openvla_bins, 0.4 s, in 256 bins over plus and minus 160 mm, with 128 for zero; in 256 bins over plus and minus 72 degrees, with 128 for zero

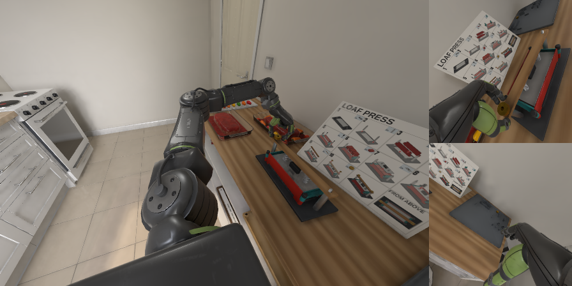R 339 271 -135, 0 80 60, 94 -20 26, 96, tips 15 -12 123, 21 106 124, 4 106 125, -12 107 122, -28 104 102. L 286 -33 645, -2 79 61, -95 -21 25, 37, tips 15 -21 124, 24 -72 125, 6 -73 125, -10 -42 60, -22 -41 54. Base. Head 71 37. Camera 499, 0 -80 -61

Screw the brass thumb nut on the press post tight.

127 128 128 128 128 128 255 128 128 128 128 128 128 128 128 128 128 128 128 128 128 128 127 127 127 128 76 88 96 128 128 128 128 128 128 128 129 128 128 128 129 129 129 130 128 128 128 128 128
